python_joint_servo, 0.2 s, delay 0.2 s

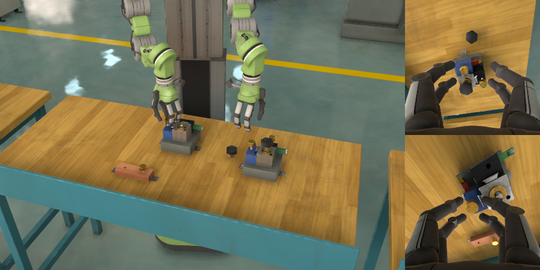R joints -24 -20 39 95 118 150 93, 380 -67 114, 0 0 -100, 66 76 0, 32, tips 18 -24 146, 18 24 146, -18 21 145, -18 -20 145. L joints 5 -25 85 47 50 -135 16, 475 232 175, 0 0 -100, -88 48 0, 64, tips 19 40 147, 18 -40 147, -18 -40 147, -18 40 147. Torso joints 847. Base. Camera 1732 171 991, -82 -7 -57, -7 100 -2
right.servo_j([-0.411, -0.345, 0.674, 1.650, 2.061, 2.618, 1.617])
right.gripper.move(0.032)
right.move_thumb(0.018, -0.024, 0.146)
right.move_index(0.018, 0.024, 0.146)
right.move_middle(-0.018, 0.021, 0.145)
right.move_ring(-0.018, -0.020, 0.145)
left.servo_j([0.086, -0.441, 1.482, 0.812, 0.875, -2.348, 0.286])
left.gripper.move(0.064)
left.move_thumb(0.019, 0.040, 0.147)
left.move_index(0.018, -0.040, 0.147)
left.move_middle(-0.018, -0.040, 0.147)
left.move_ring(-0.018, 0.040, 0.147)
torso.move(0.847)
base.move(0.000, 0.000, 0.000)

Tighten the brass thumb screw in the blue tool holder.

right.servo_j([-0.420, -0.428, 0.837, 1.529, 2.142, 2.519, 0.743])
right.gripper.move(0.031)
right.move_middle(-0.018, 0.024, 0.146)
right.move_ring(-0.018, -0.024, 0.147)
